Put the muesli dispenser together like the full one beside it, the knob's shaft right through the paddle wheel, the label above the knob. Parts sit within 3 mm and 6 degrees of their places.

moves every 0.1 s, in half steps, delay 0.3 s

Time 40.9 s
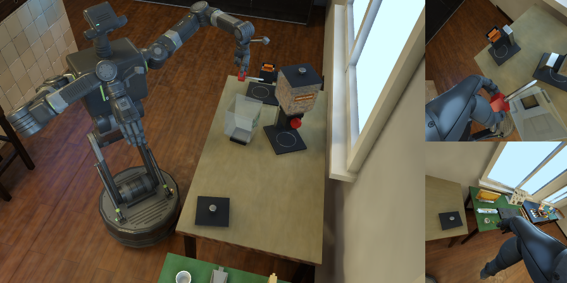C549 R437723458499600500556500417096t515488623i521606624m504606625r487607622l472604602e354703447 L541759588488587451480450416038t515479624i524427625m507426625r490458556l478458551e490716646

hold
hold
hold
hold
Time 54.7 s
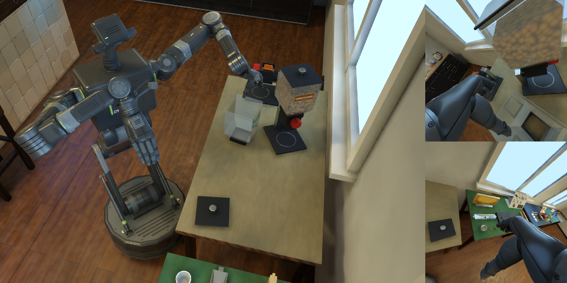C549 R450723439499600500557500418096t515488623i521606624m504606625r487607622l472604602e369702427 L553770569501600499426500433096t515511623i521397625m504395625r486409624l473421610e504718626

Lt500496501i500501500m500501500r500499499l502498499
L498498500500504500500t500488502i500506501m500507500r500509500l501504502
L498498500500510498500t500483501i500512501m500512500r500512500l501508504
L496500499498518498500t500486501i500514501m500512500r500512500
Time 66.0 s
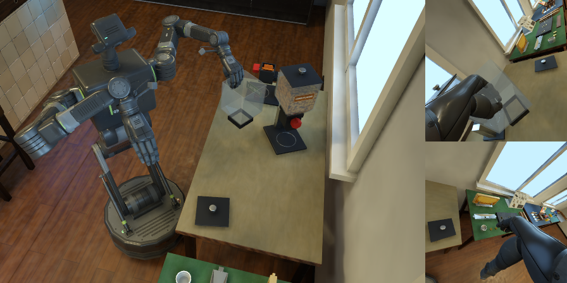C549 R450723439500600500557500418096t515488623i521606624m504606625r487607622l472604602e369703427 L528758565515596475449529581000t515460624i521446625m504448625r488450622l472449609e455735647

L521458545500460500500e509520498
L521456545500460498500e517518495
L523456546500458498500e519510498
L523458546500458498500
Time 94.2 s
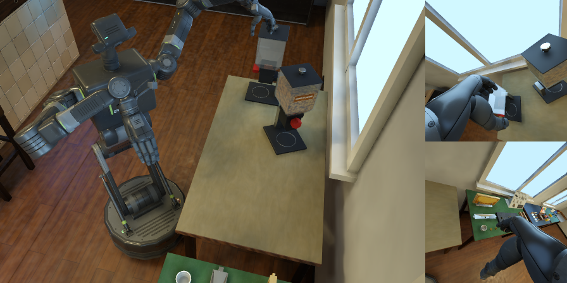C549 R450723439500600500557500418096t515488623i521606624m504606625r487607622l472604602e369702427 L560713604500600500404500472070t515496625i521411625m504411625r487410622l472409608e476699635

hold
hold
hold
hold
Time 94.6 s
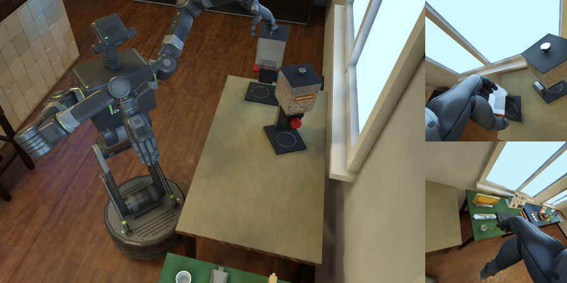C549 R450723439500600500557500418096t515488623i521606624m504606625r487607622l472604602e369702427 L560713604500600500404500472070t515496625i521411625m504411625r487410622l472409608e476699635

done
